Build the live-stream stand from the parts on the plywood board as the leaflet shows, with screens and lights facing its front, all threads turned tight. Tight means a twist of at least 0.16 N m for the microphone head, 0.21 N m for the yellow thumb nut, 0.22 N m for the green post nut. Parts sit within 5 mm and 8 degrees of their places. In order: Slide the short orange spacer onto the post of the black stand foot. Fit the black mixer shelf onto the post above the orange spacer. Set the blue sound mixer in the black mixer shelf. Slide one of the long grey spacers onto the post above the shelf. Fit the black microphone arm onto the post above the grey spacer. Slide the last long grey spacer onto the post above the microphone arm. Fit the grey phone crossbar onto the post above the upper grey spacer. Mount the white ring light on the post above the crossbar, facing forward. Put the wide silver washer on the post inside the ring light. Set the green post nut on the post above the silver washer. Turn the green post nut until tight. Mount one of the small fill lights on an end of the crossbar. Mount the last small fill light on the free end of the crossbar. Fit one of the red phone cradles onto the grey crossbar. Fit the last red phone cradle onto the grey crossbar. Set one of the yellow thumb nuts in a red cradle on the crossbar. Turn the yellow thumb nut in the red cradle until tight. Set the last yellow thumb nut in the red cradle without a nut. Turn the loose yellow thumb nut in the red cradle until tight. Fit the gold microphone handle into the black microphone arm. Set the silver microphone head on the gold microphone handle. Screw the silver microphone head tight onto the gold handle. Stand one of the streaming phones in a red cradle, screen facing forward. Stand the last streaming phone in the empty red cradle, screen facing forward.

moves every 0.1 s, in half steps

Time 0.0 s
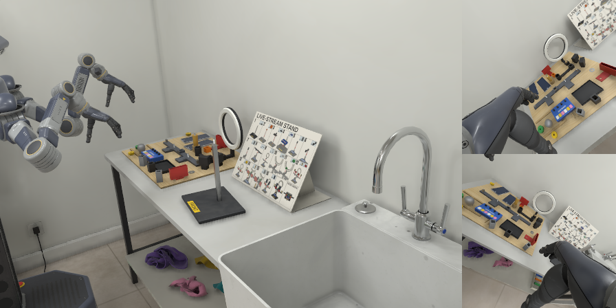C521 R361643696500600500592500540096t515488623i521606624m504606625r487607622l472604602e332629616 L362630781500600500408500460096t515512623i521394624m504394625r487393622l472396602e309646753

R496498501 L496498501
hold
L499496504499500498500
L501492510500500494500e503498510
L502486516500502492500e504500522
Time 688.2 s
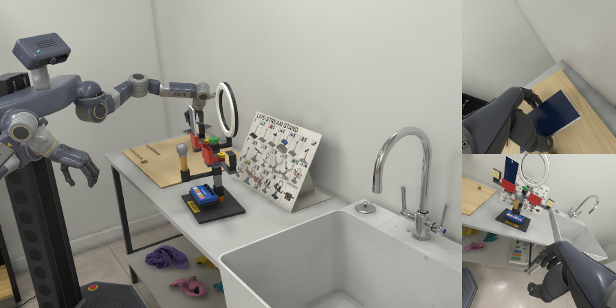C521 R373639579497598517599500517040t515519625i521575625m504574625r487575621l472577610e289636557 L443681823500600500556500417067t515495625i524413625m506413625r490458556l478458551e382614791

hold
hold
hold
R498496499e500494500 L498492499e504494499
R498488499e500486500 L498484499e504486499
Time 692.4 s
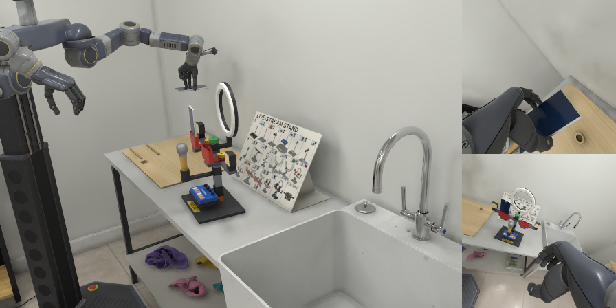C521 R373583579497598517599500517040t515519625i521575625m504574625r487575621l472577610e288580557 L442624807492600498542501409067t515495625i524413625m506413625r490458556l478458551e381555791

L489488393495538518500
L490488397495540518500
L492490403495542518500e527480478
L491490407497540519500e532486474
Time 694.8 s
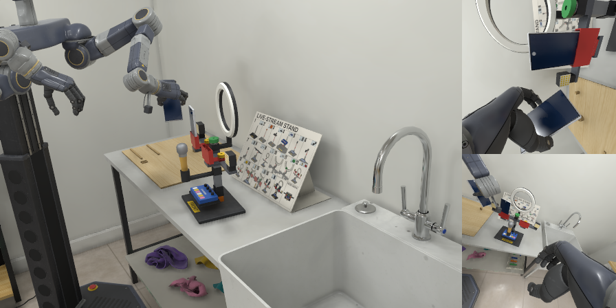C521 R373583579497598517599500517040t515519625i521575625m504574625r487575621l472577610e288580557 L431615700492558581401501490067t515495625i524413625m506413625r490457556l478458551e414540720

L485496430519540501500e490508428
L485494430518540499500e487508431
L485494430518540497500e483508432
L487496429517542495500e477502432
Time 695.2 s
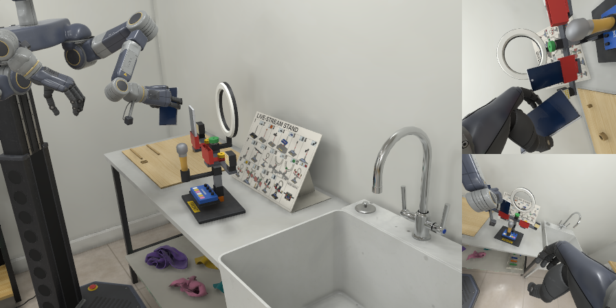C521 R373583579497598517599500517040t515519625i521575625m504574625r487575621l472577610e288580557 L430614684519545587402501521067t515495625i524413625m506413625r490457556l478458551e411542704

L493496429517542495500
L499494430515540494500
L508494429514540492500
L517494433516540489500
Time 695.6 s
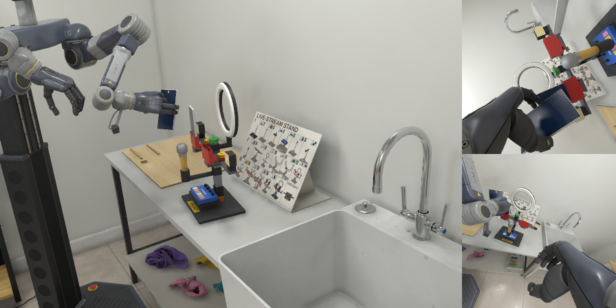C521 R373583579497598517599500517040t515519625i521575625m504574625r487575621l472577610e288580557 L431612667548532582413501550067t515495625i524413625m506413625r490457556l478458551e406543692

L526492435514540490500
L536492436514540490500
L549492439513540488500e506518500
L563492443511540487500e525532524
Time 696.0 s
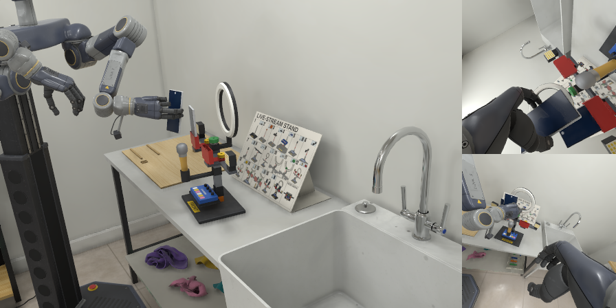C521 R373583579497598517599500517040t515519625i521575625m504574625r487575621l472577610e288580557 L440610652572518567432500574067t515495625i524413625m506413625r490457556l478458551e405544688

L574496446508540485500e533540537
L581500447508542485500e535546542
L577510450508538485500e532556541
L565522459505530488500e526564534
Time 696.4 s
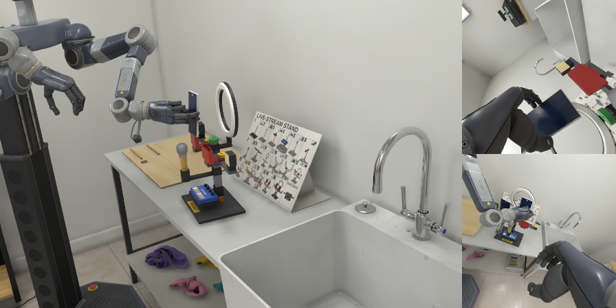C521 R373583579497598517599500517040t515519625i521575625m504574625r487575621l472577610e288580557 L457611638590505544456500590067t515495625i524413625m506413625r490457556l478458551e412554696

L544532473502522491500e518560526
L523534487500516494500e512554522
L510526497501510496500e508538514
L504510505e504516505
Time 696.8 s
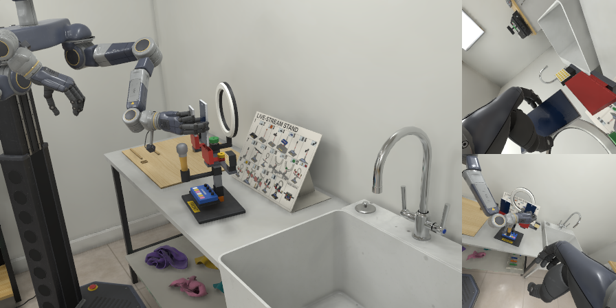C521 R373583579497598517599500517040t515519625i521575625m504574625r487575621l472577610e288580557 L464617633595500532468500595067t515495625i524413625m506413625r490457556l478458551e414566701

Le501506504
hold
hold
hold
hold
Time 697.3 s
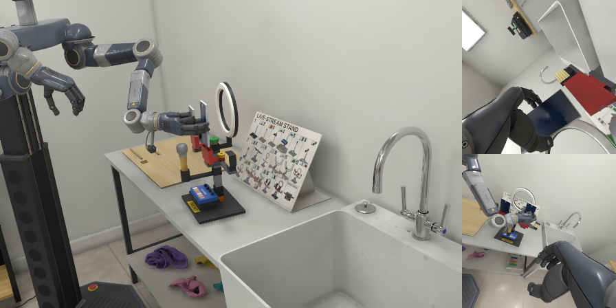C521 R373583579497598517599500517040t515519625i521575625m504574625r487575621l472577610e288580557 L464618633595500532468500595067t515495625i524413625m506413625r490457556l478458551e414566701

L500498506
hold
hold
hold
L496502501501498498500
